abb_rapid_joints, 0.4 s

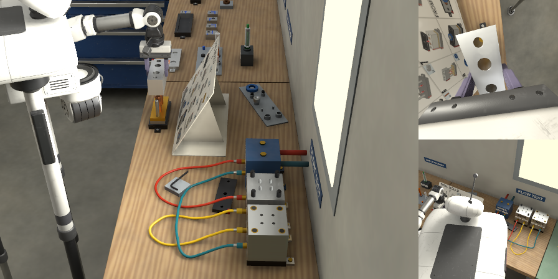R joints -102 99 75 119 74 98 92, 546 271 198, 0 0 -100, -94 35 0, 56. Torso joints 663. Base. Camera 157 -1522 1230, 25 77 -59, 95 -32 -1
MoveAbsJ [-102.3,99.5,75.3,118.7,74.4,98.0,91.6], vmax, fine, tool0;
g_MoveTo 55.9;
Set_torso [663.2];
Set_base [0.0,0.0,0.0];

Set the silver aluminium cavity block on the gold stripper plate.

MoveAbsJ [-102.8,98.0,77.3,120.0,76.6,96.8,91.8], vmax, fine, tool0;
g_MoveTo 45.9;
Set_base [-0.1,0.0,0.0];
